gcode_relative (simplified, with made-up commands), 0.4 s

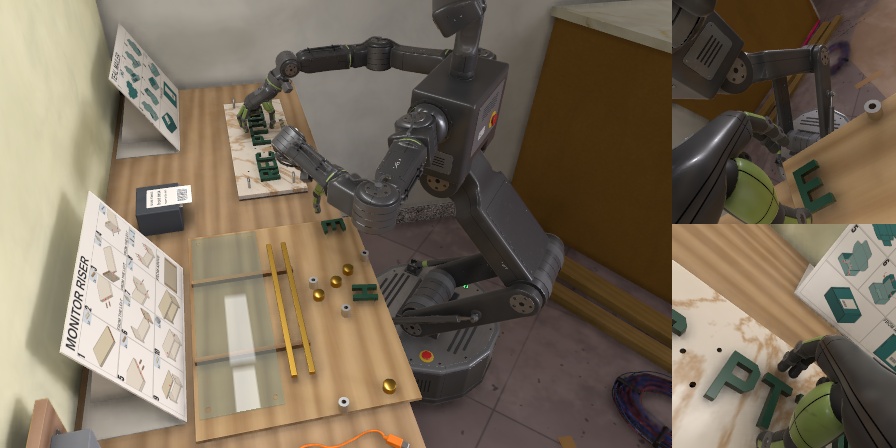R 626 97 47, 0 1 -100, 73 69 1, 67, tips 15 6 124, 24 87 126, 6 88 125, -10 40 64, -22 39 57. L 181 371 91, -1 0 -100, 70 71 -1, 70, tips 15 -5 125, 24 -89 125, 6 -89 125, -10 -40 66, -21 -39 59. Base. Camera -381 1338 984, 38 -66 -65, -86 -51 1

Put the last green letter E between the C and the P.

T1 G91 G1 X-0.7 Y-0.1 Z14.7 A0.0 B0.0 C0.0 S66.4
T1 M100 (ring) 0.1 -0.2 1.1
T1 M100 (little) 0.0 0.1 1.0
T2 G91 G1 X0.0 Y0.0 Z0.0 A0.0 B0.0 C0.0 S70.1
